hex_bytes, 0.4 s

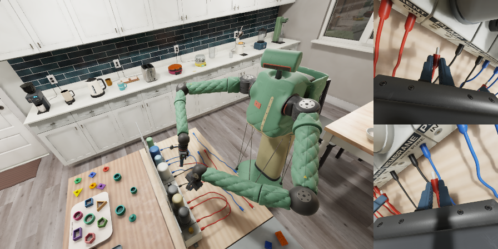R -148 1028 809, -18 92 -34, -17 31 93, 13. L -87 1032 616, -36 93 7, -60 -29 74, 14. Base. Camera 1120, -7 62 78, 99 10 0

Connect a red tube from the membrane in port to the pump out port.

84B510A179577EB62CFFF84E82392A66884B995FFF800800800
